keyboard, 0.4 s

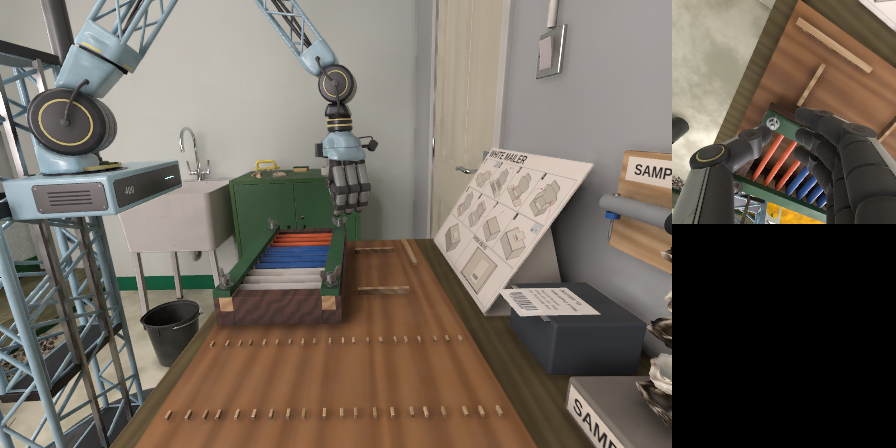R 10 186 855, 0 100 0, 41 0 -91, 31, tips 0 -29 176, 30 22 177, 0 26 178, -30 26 179. Camera 322, -1 27 96, 100 5 0

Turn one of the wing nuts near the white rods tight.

> a5 r4 s39 q29 z6 thumb 0 2 0
